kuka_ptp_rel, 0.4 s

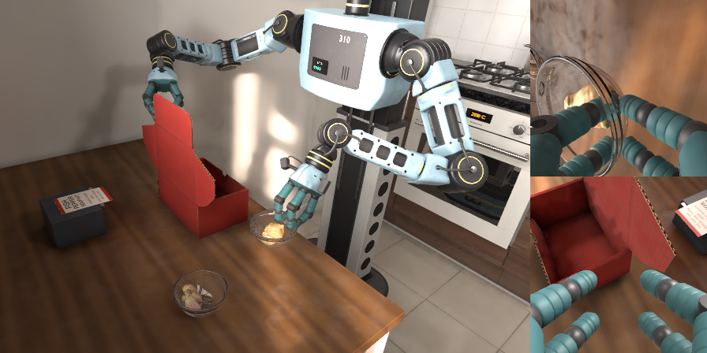R joints 24 60 -16 104 95 -72 48, 511 -250 214, 33 63 -71, 89 -46 0, 31, tips 19 -23 132, 19 24 131, -19 24 131, -19 -24 131. L joints 0 40 -25 132 11 -83 48, 447 215 93, 58 4 -81, -81 -9 -59, 0, tips 19 7 129, 19 -8 130, -19 -7 130, -19 8 130. Torso joints 660. Base. Camera 949 720 588, -57 -67 -48, -78 62 6

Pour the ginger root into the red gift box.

R: PTP_REL {A1 -0.16, A2 0.15, A3 0.12, A4 0.25, A5 0.05, A6 0.09, A7 0.11}
R: GRIP(31.2)
L: PTP_REL {A1 18.65, A2 -20.68, A3 -7.40, A4 -9.67, A5 -1.38, A6 -24.00, A7 10.17}
L: SET_thumb({thumb_x -0.4, thumb_y -3.2, thumb_z -2.2})
L: SET_index({index_x 0.0, index_y 3.4, index_z -3.1})
L: SET_middle({middle_x 0.0, middle_y 4.2, middle_z -3.2})
L: SET_ring({ring_x 0.0, ring_y -4.5, ring_z -4.2})
